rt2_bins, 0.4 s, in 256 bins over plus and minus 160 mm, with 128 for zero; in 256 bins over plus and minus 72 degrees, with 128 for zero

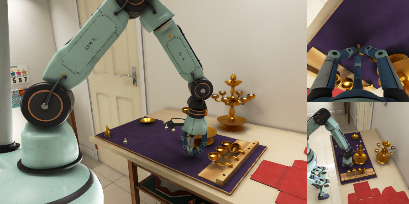R 335 -242 34, 0 14 -99, 97 25 3, 9, tips 0 -12 146, 11 6 146, -10 6 145. Base. Camera -299 -571 418, 76 60 -25, 60 -79 -6

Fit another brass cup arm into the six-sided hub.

0 128 128 128 128 128 128 218 128 126 128 129 129 129 126 130 130 128 128 128
